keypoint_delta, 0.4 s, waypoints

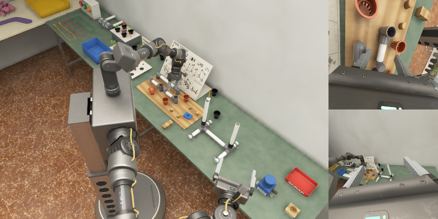R 259 883 473, 37 11 92, 92 7 -38, 110. L 54 1439 1433, -17 89 -42, -70 -41 -58, 66. Base. Camera 2294, 0 76 65, 100 0 0

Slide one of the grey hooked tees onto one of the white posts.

R500500500 L499512496499499501499499501 B500500500
